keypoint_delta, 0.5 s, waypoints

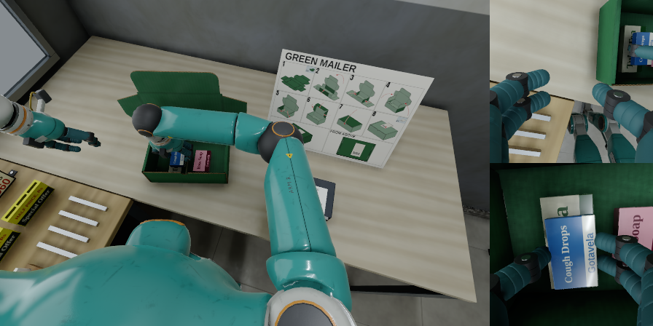R -213 651 374, -1 98 18, 100 1 -2, 40, tips 0 -27 145, 12 29 147, -12 31 146. L -405 504 323, 19 95 26, 98 -18 -4, 39, tips 0 29 145, 12 -28 147, -12 -28 147. Base. Camera 706, 1 88 47, 100 -1 0

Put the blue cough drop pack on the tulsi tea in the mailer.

R500514500495501500504501500t500498500i500502500m500502500 L500500500504499500496501500t500500500i500500499m500500500 B500500500
